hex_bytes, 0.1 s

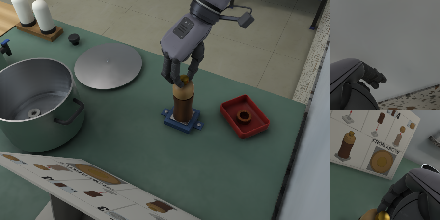R 33 490 489, 1 100 0, -82 1 -57, 14, tips 15 32 124, 22 61 125, 5 60 125, -12 42 56, -28 40 51. L 340 440 750, 0 100 0, -99 0 15, 96, tips 15 12 123, 26 -105 124, 5 -106 125, -16 -106 122, -40 -102 103. Base. Camera 644, -2 78 63, 100 2 0

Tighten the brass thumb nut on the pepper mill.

8008008007F680082EFF1800800800800800800800800800800800800800800800800800800800800800000800800800800800800800800800800800800800800800800800800
